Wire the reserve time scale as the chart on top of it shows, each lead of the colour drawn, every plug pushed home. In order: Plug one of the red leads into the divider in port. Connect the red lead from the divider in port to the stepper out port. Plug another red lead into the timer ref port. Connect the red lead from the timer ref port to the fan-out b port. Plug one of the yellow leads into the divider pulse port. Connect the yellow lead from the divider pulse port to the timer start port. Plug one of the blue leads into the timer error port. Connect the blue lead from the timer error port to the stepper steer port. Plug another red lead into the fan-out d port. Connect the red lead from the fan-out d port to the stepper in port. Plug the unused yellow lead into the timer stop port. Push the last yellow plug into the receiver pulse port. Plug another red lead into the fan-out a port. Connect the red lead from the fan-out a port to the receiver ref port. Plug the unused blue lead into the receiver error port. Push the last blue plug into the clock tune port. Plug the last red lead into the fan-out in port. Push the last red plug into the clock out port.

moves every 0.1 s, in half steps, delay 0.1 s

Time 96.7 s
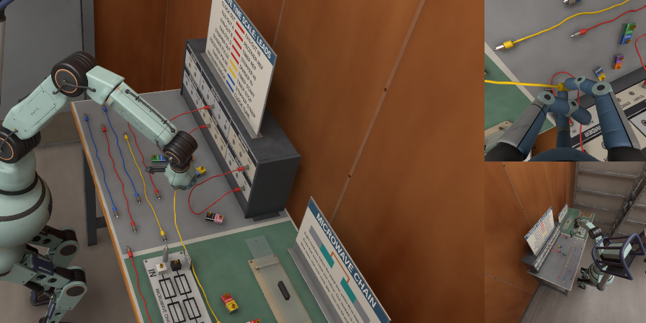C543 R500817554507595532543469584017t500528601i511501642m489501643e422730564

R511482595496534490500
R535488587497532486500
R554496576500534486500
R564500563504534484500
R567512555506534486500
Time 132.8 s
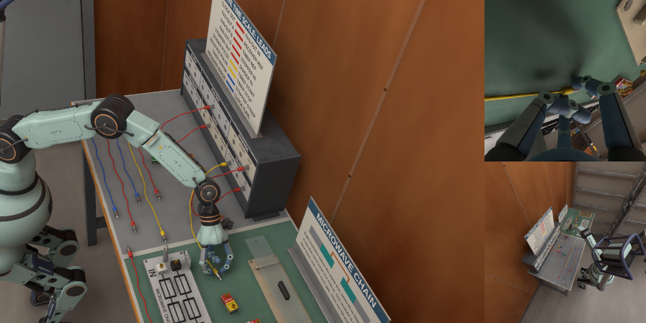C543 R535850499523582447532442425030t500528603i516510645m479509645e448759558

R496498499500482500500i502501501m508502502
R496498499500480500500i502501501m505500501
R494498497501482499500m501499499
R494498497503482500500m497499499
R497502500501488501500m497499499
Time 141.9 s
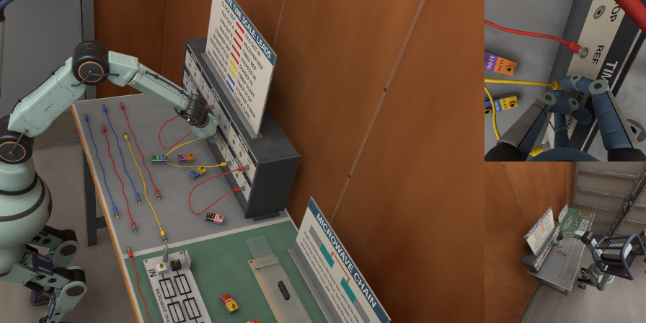C543 R524826626532583547587455520020t500528601i510493639m489493639e428735586

hold
Rt500500501
R510502504t500500502
R513502504
R516502504
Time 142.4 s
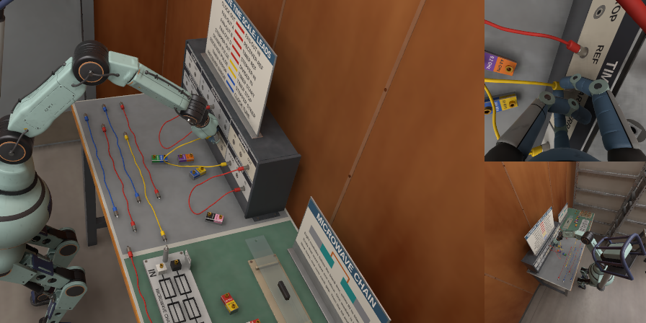C543 R525826626532583547587455520020t500528602i510493639m489493639e428735586

R517502506
R517502508
R517500508
Rt500499495
Rt500498496
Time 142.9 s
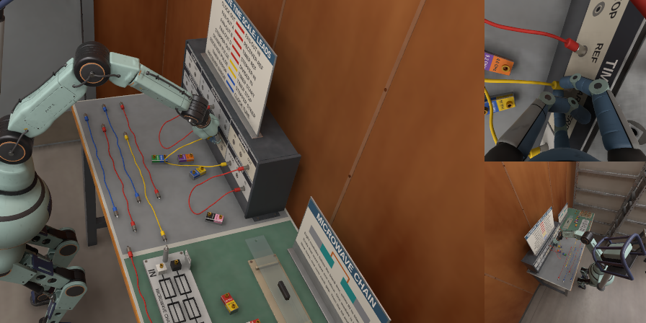C543 R526826626532582547587455519019t500527601i511493639m490493639e429736587

R506500503t500497497
R494500497t500500499
R489500494t500502502
R489500494t500503504i483504493m518504492
R493500496
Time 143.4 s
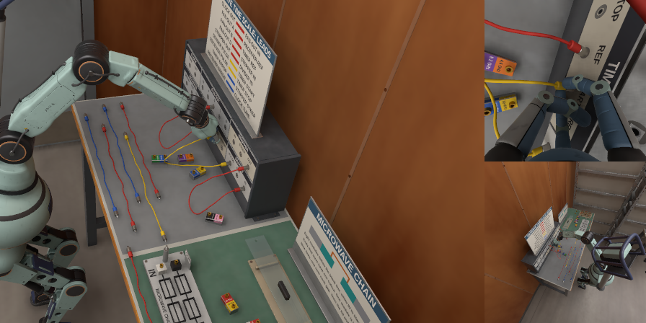C543 R524826626532582547587455520016t500527599i511498641m490498641e428735586

hold
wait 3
Rt500500499i508505499m492505499
hold
Rt500500501i509505499m491504499
Ri510507501m488507502
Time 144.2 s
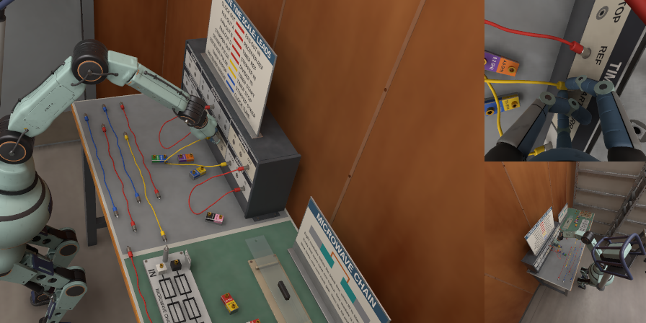C543 R523826625532582547587455519022t500528601i514503641m486503641e427735586

Ri504505503m495506504
Ri499504504m500504504
Ri496502503m504502503
Ri497501502m504501502
hold
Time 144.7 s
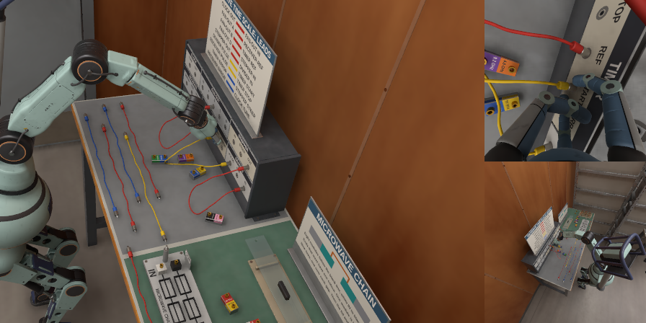C543 R523826625532582547587455519033t500528602i520510645m480510645e427734586

Ri499500501
hold
hold
R493486493
R484470485499502501500
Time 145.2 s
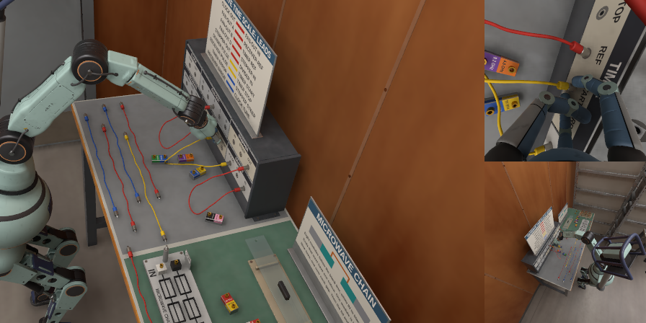C543 R523826625532582547587455519031t500528602i518510646m482511646e427735586

R474456478497510506500
R466452475494520511500
R459462471492528514500
R456476468490532516500
R457490466490532516500
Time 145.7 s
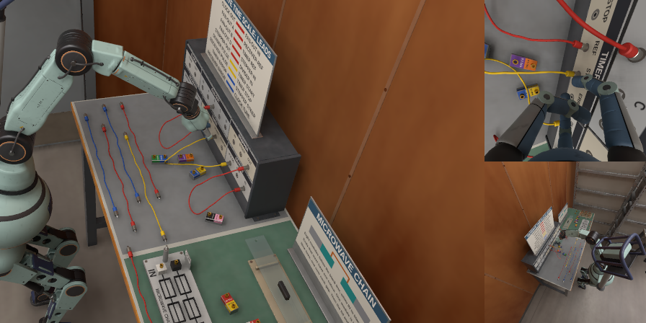C543 R514816618532587538593463506031t500528602i518510646m482511646e417727584

R459498462489532517500
R460504461487532516500
R460508461487534513500
R460508464486534511500
R460510464486534511500
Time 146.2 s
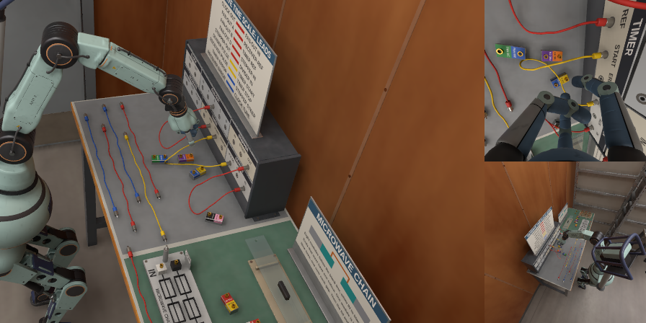C543 R503816607529594519595474480031t500528602i518510646m482511646e407722583

R460512461486536509500
R461512459486536506500
R463512461486534506500
R460514461484536504500
R459516459484536502500
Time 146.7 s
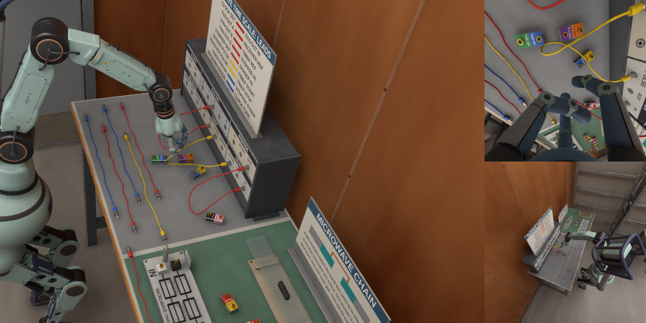C543 R492820596526597498585476453031t500528602i518510646m482511646e401719583

R460516461484534499500
R460518458486534497500
R460520458484534496500
R457522458483534494500
R457526458482534493500
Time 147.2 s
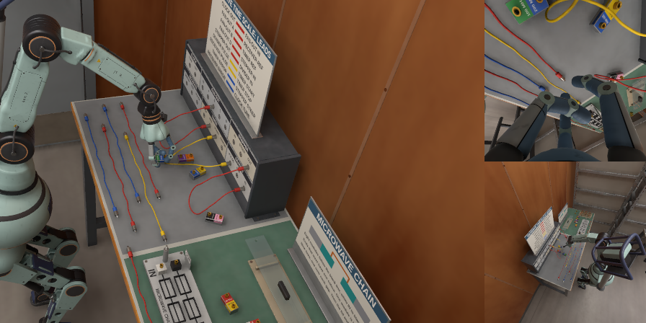C543 R481825584524594476565467432030t500528602i518510646m482511646e396718582

R456530457482534490500
R456536457483532489500
R457546458482530487500
R460554461480528489500
R473552473484520490500
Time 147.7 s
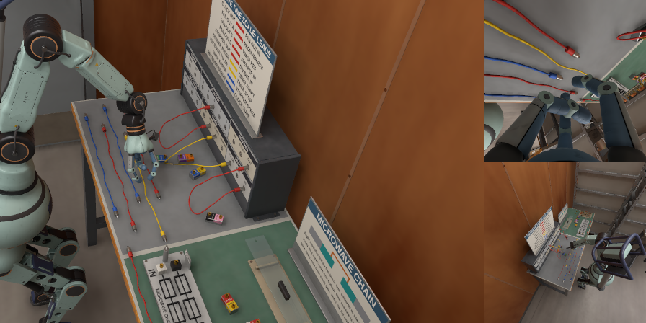C543 R469835572522586454539449423031t500528602i518510646m482511646e396718583

R484546485490512493500
R493528493
R499510499499502499500
hold
hold
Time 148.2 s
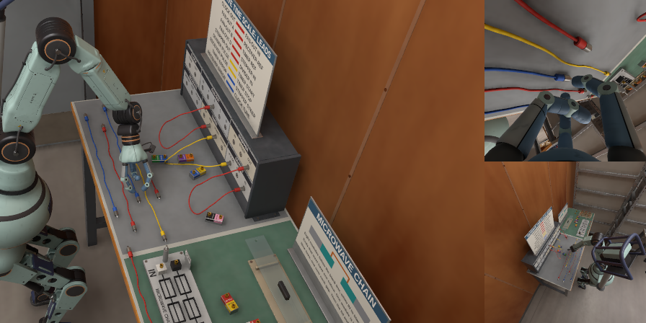C543 R466843569522582447531442424031t500528602i518510646m482511646e404721586

R499514501
R497528500500498500500
R497530500
R499524501501498501500
R500518500
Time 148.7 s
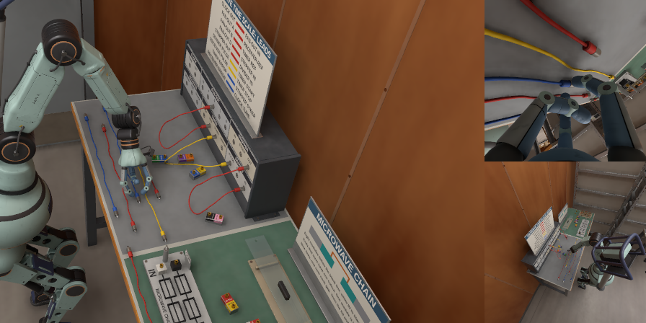C543 R465848569522582447531442425031t500528602i518510646m482511646e407723588

R500514500
hold
R500502500
hold
hold
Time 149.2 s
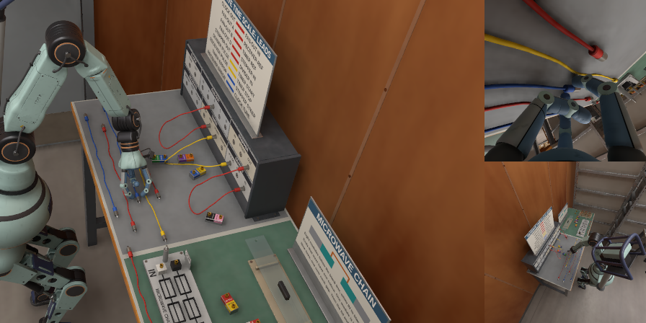C543 R465850569522582447532443424031t500528602i518510646m482511646e410724588

R500502500i501501501
R500504500
hold
Ri501500501
Ri502499501m500498501
Rm499497501
Ri503498501
R503500497500500500500i503497501m499496501
R503498497
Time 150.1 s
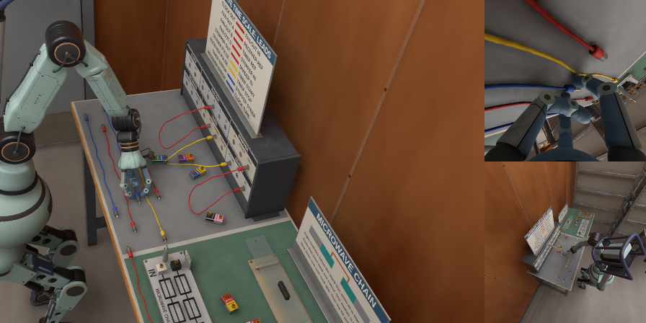C543 R465850569522582447532443425031t500528602i519511647m482511647e410724588

hold
Ri497502498m499503499
Ri494504497m499505498
Ri496503498m499506497
Ri492495500m508496500
Ri484488489m517489490
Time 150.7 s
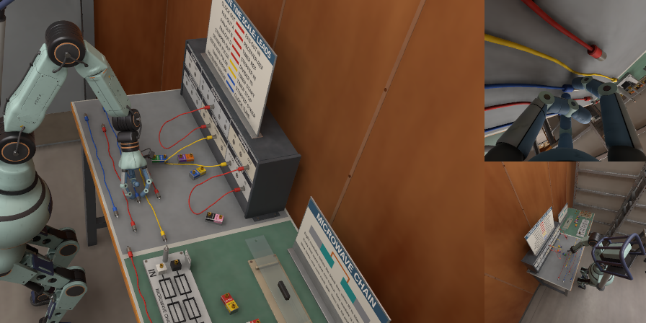C543 R465850568522582447532443424031t500528602i515512645m482513645e409724588

Ri484488489m516488490
Ri483490488m516489489
Ri482494487m517492488
Ri481497487m518495488
Rt500500499i481499488m519496488
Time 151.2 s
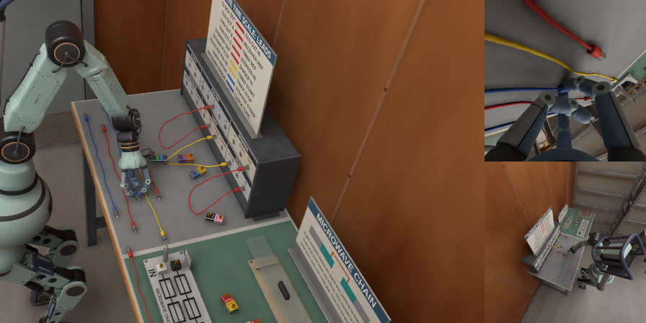C543 R465850568522582447532443425018t500528602i510500641m488503642e409724588

Rt500500498m519497489
hold
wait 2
Rt500500501i502503499m501502497
Rt500500502i508505499m492505498
Ri508506499
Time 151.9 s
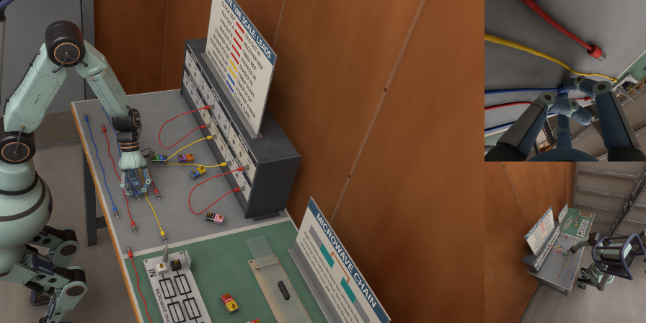C543 R465850568522582447532443424019t500528601i511501640m487503640e409724588

Ri508505498m491504498
Ri507507504m494505503
Rt500500499i501504505m501503504
Rt500500498i497502503m506500503
Ri497501503m505500503
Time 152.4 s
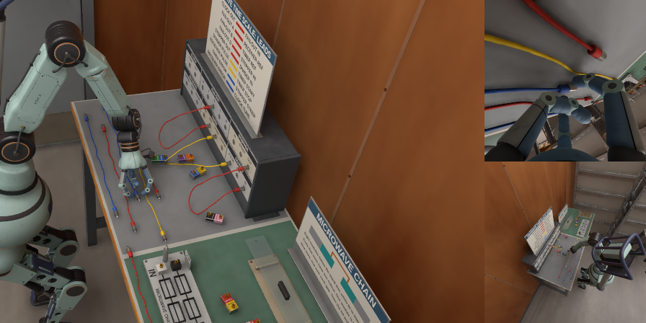C543 R465850568522582447532443424033t500528602i520509643m479510642e409724588

Ri499501504m502500504
Rt500500501m499501504
hold
Rt500500502
R500500500500498500500
R494500509500488500500
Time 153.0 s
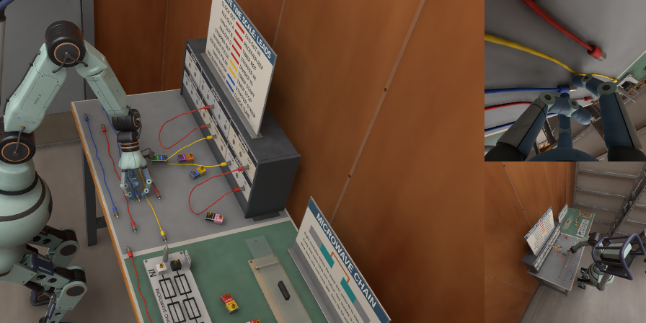C543 R465850568522582447532443424031t500528602i518510647m481510647e409724588

R489498514500480500500
R490498510500484500500
hold
hold
hold
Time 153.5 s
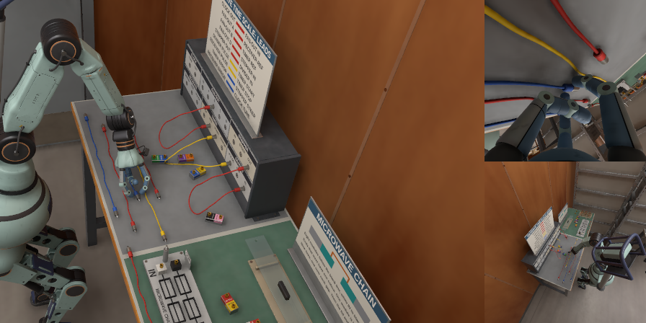C543 R464850570528582450540443428031t500528602i518510647m481510647e407723588

Ri492496500m508496500
Ri482490490m518490490
Ri482490490m518490490
Ri483490489m518491489
Ri481494488m519494488
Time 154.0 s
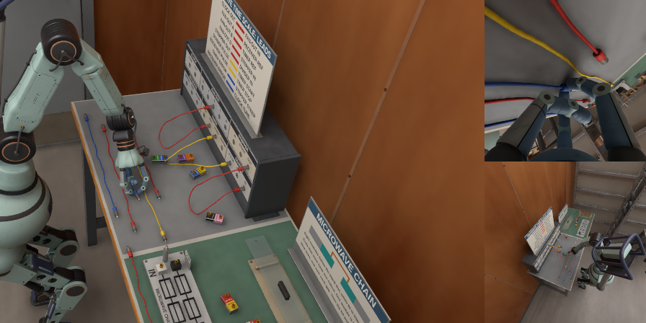C543 R464850570528582450540443428019t500528602i511503644m489503644e407723588

Ri480496488m520497488
Rt500500499
Rt500500498i481497489
hold
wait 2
R500490500
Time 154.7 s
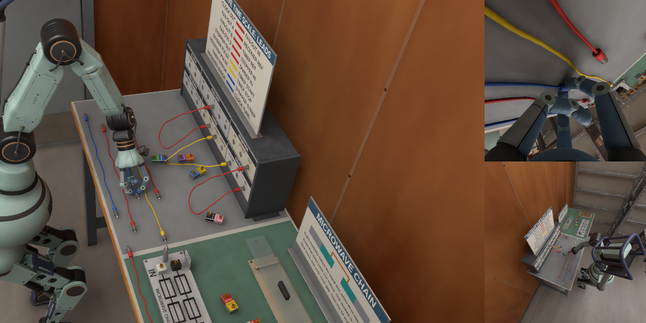C543 R464849570528582450540443428017t500528601i511502643m489502643e407722588

R501476501501496501500
R503456503504490504500
R509438506507482504500
R521424513509474506500
R531420520510468507500
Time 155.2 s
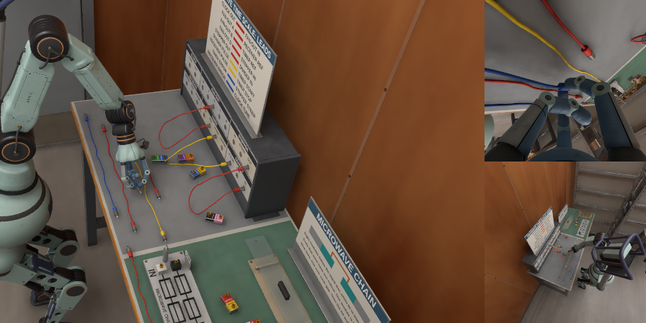C543 R465840571530584455546446430017t500528601i511501643m490502643e397718584

R543426528510464504500
R548440534507464504500
R553452538506462506500
R556464541506462506500
R555474538504462504500
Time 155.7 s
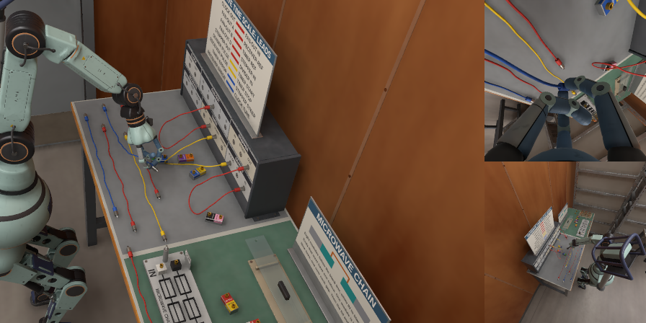C543 R477822580537589473570454445017t500528601i511501643m490502643e386715580

R555480538504462504500
R555484538504462501500
R554486539503462500500
R554488539501460499500
R555492538501460499500
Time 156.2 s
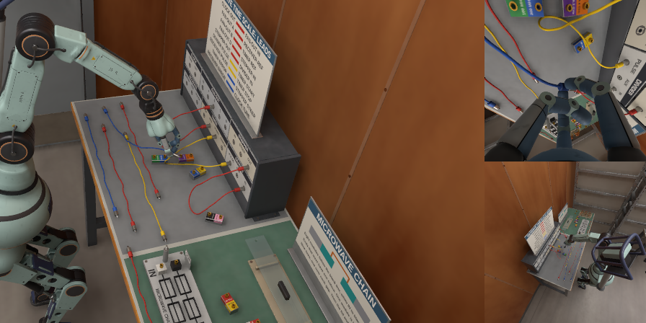C543 R492817591541591490586458471017t500528601i511501643m490502643e393717582

R555496538500462497500
R555498538501462496500
R555504535500462494500
R557512533500462494500
R554526531499462496500
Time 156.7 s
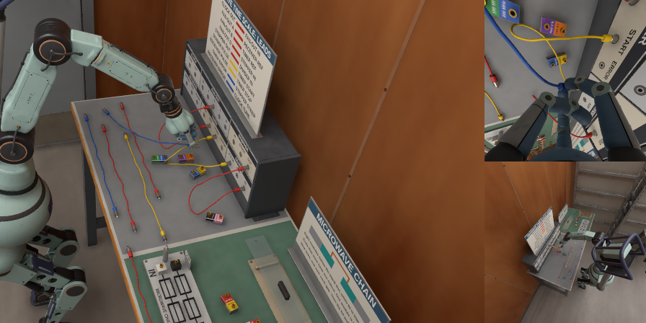C543 R508816601544590505590456504017t500528601i511501643m490502643e404721584

R550538526499462496500
R545540522497466494500
R540534517497474494500
R531522514500486497500
R523510511
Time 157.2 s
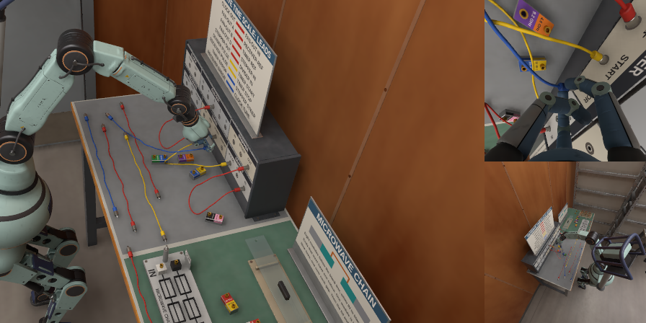C543 R521825608544588517582453533017t500528601i511501643m490502643e418728586

R511504506501498499500
hold
hold
hold
hold
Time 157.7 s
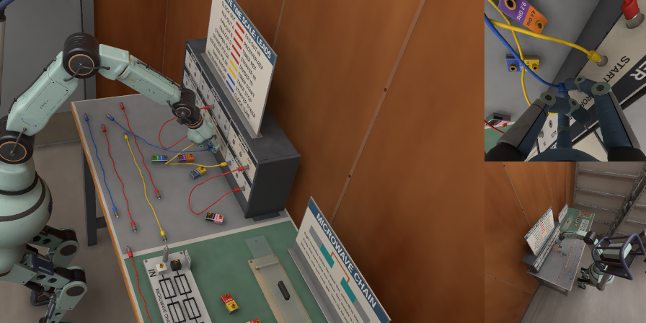C543 R524826610544588519581452534017t500528601i511501643m490502643e421730586

R506500503499502501500
R511498506
R514500506
R513498504
R511498506499500501500
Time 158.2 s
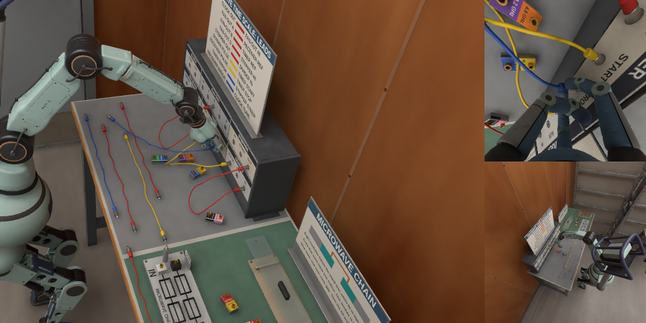C543 R526826610543588518582453534017t500528601i511501643m490502643e423731587

R511498506
R514500506
R514500506
R511502506
hold
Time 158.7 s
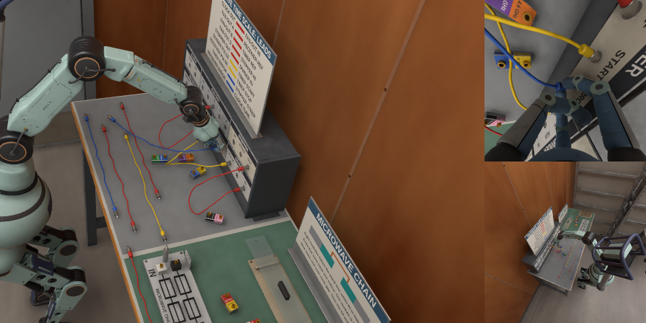C543 R529825611543589517582454534018t500528601i511497641m489497641e425733587

hold
hold
hold
R509500506
R511500506
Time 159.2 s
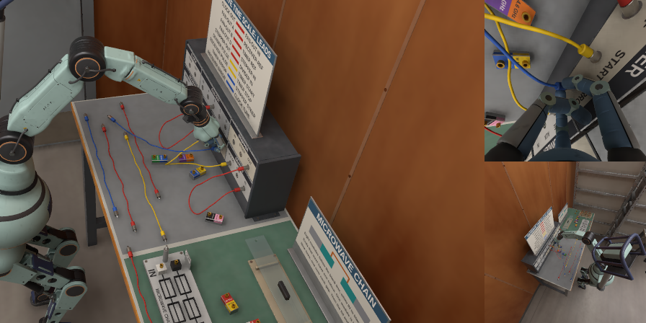C543 R529826611543589517582454534018t500528601i510497641m489497641e425733587

R513502507
R516502507
hold
Ri482505492m519506492
Rt500500501
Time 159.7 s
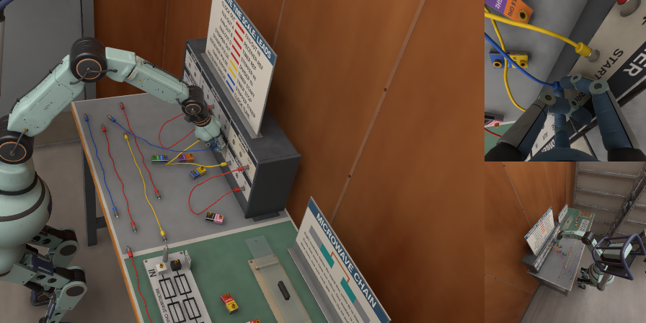C543 R530825612542589517582454534019t500528601i510494640m489494640e426734588

Rt500500502i482506493
hold
R511502506
R513504507
R516502507
R517502508
R516500507
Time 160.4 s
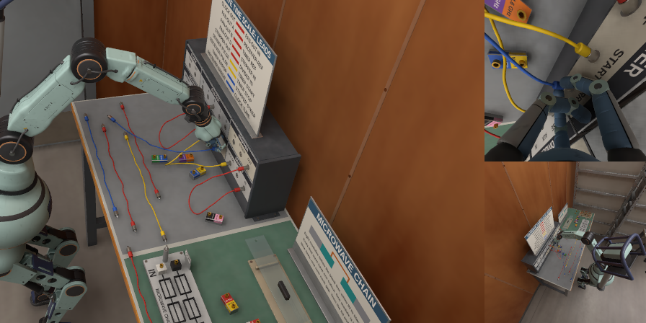C543 R531826612542589517582454534019t500528603i510494640m489494640e427735588

R516498507t500499496
Rt500498497
R514498506500500500500t500497498
R506500503t500499500
R496500499t500502503
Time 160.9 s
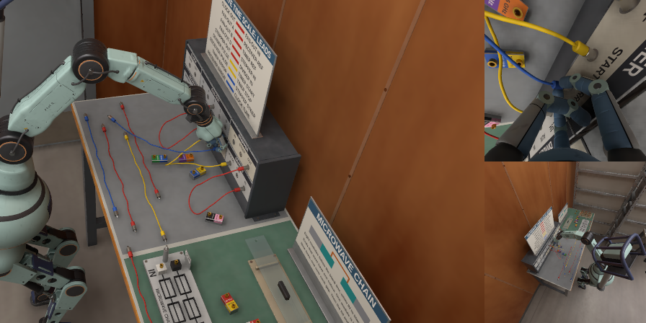C543 R531826613542589517582455534019t500526598i511492640m489493639e427735588

R490502496t500503503
R489502494
R491500497
R496500499
hold
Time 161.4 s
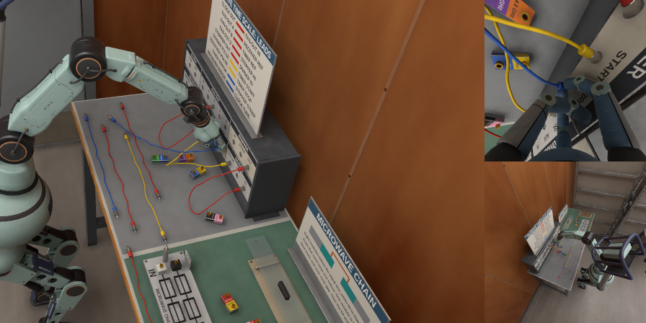C543 R529826612542589517582454534017t500528602i510500643m490501642e425733588

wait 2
Ri501503498m500503498
Rt500500501i508505499m492505499
Ri509505499m491504499
Ri509504498m491504498
Ri506505503m493505503
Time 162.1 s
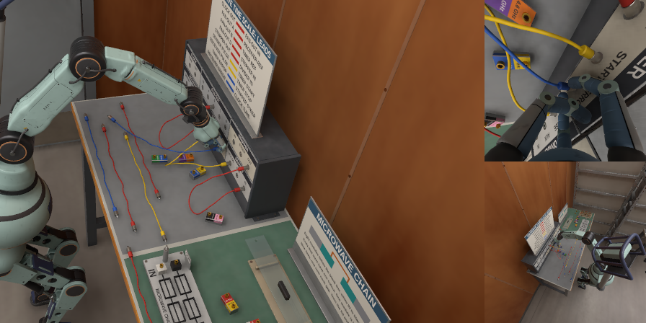C543 R529826612542589517582454534027t500528603i517505641m483505641e425733587

Rt500500499i502504505m498505505
Rt500500498i497502504m503502504
Ri497501503m503501503
hold
hold
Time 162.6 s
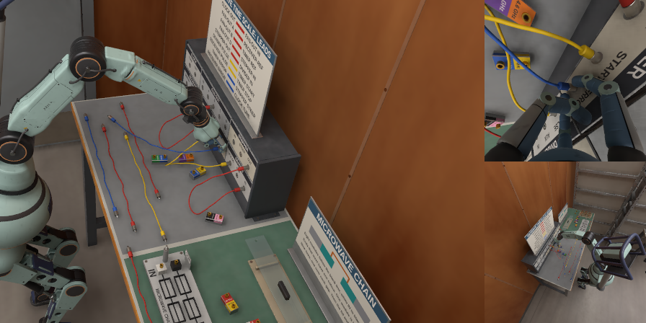C543 R529826612542589517582454534031t500528601i519510646m481510646e425733587

Rt500500501
Rt500500502
R499498499
R493484496
R484464493
R473442488497492497500
R463426486494482494500
R448424496493472493500
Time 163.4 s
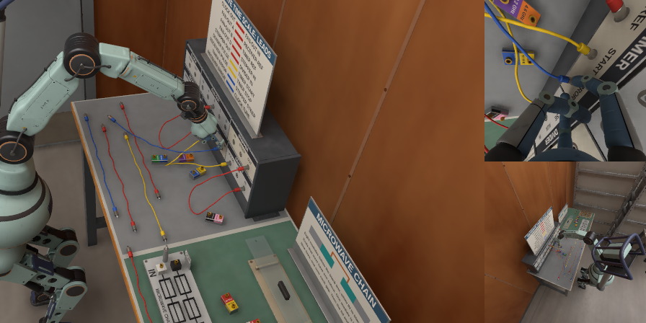C543 R525819610543589518581454536031t500528603i518510647m481510646e420729586

R436436510493466493500
R430452526493464496500
R431468536493464499500
R433478543494462500500
R434484544494460500500
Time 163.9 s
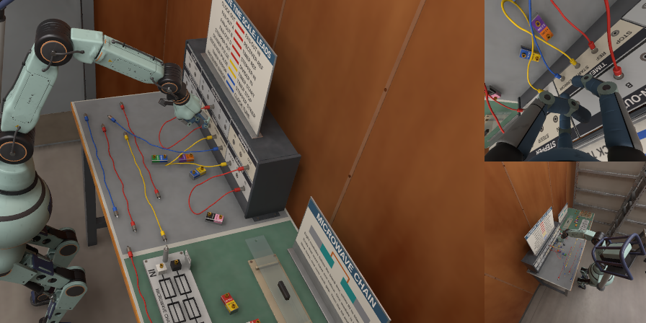C543 R508803614542587525563453561031t500528603i518510647m481510646e402720583

R434488544496460499500
R435490546496462499500
R440492544497462500500
R440494544497460500500
R440496544499462499500
